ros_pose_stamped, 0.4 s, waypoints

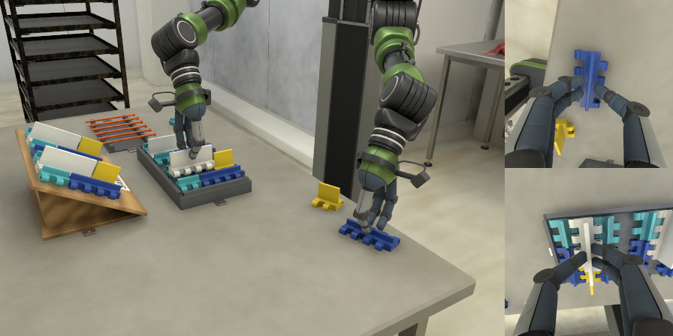R 583 97 96, 0 -5 -100, -16 -99 5, 2, tips 0 -9 145, 12 9 146, -12 9 146. L 435 474 35, 0 0 -100, 99 12 0, 13, tips 0 16 145, 12 -14 146, -12 -14 146. Base. Camera 1066 879 482, -58 -69 -42, -77 64 1
right_pose: {position: {x: 0.5833, y: 0.0968, z: 0.0965}, orientation: {x: 0.997, y: -0.079, z: 0.003, w: 0.025}}
right_gripper: {position: 0.0017}
right_thumb: {thumb_x: 0.0000, thumb_y: -0.0095, thumb_z: 0.1448}
right_index: {index_x: 0.0115, index_y: 0.0094, index_z: 0.1463}
right_middle: {middle_x: -0.0115, middle_y: 0.0092, middle_z: 0.1463}
left_pose: {position: {x: 0.4349, y: 0.4744, z: 0.0353}, orientation: {x: -0.663, y: -0.749, z: 0.000, w: 0.001}}
left_gripper: {position: 0.0132}
left_thumb: {thumb_x: 0.0000, thumb_y: 0.0160, thumb_z: 0.1450}
left_index: {index_x: 0.0115, index_y: -0.0143, index_z: 0.1464}
left_middle: {middle_x: -0.0115, middle_y: -0.0144, middle_z: 0.1465}
base: {forward: 0.0000, left: 0.0000, turn_left: 0.000}

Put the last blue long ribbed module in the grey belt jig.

right_pose: {position: {x: 0.5832, y: 0.0968, z: 0.0832}, orientation: {x: 0.997, y: -0.079, z: 0.003, w: 0.025}}
right_gripper: {position: 0.0000}
right_thumb: {thumb_x: 0.0000, thumb_y: -0.0018, thumb_z: 0.1416}
right_index: {index_x: 0.0115, index_y: 0.0034, index_z: 0.1441}
right_middle: {middle_x: -0.0115, middle_y: 0.0034, middle_z: 0.1438}
left_pose: {position: {x: 0.4346, y: 0.4738, z: 0.0295}, orientation: {x: -0.664, y: -0.748, z: 0.000, w: 0.001}}
left_gripper: {position: 0.0038}
left_thumb: {thumb_x: 0.0000, thumb_y: 0.0122, thumb_z: 0.1450}
left_index: {index_x: 0.0115, index_y: -0.0093, index_z: 0.1464}
left_middle: {middle_x: -0.0115, middle_y: -0.0094, middle_z: 0.1465}
base: {forward: -0.0002, left: -0.0001, turn_left: 0.000}
